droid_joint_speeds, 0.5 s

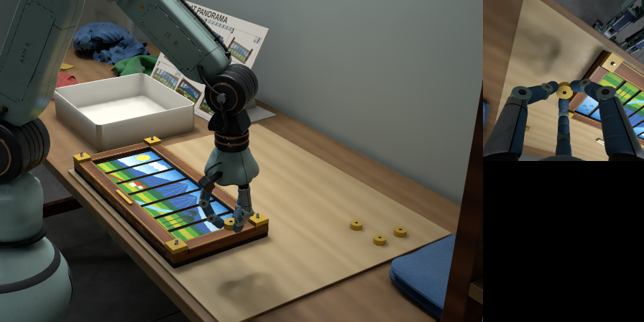R joints 47 8 117 11 47 -143, 267 -291 914, 1 -1 -100, 2 100 -1, 22, tips 0 -18 146, 18 10 146, -16 10 146. Torso joints 177. Base. Camera -339 -1215 1561, 51 75 -43, 83 -55 2

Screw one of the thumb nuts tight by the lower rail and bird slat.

[0.02, -0.42, 0.57, 0.02, -0.14, -0.71, 0.95, 0.000, 0.000, 0.000, 0.000, 0.000, 0.000, 0.000, 0.000, 0.000, 0.000, 0.000, 0.000, 0.000]
